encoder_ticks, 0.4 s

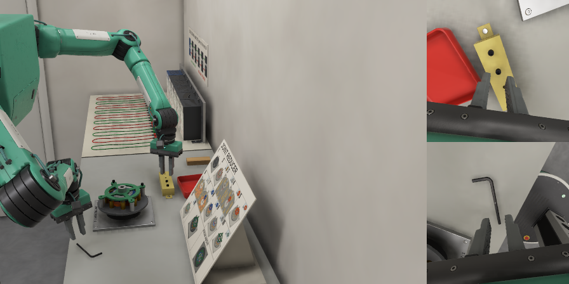R joints 54 47 -112 131 31 -71 151, 292 -158 62, 10 9 -99, -78 -61 -13, 22. L joints 82 40 -121 96 -102 55 -51, 545 238 73, -1 0 -100, -93 38 1, 23. Torso joints 816. Base. Camera 609 -1414 843, 6 93 -37, 100 -6 1
2662,2580,777,3541,2401,1243,3762,22,2977,2501,670,3139,889,2672,1472,23,816,0,0,2048

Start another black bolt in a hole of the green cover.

2662,2580,777,3541,2401,1243,3762,22,2972,2500,669,3136,884,2667,1472,23,816,0,0,2048
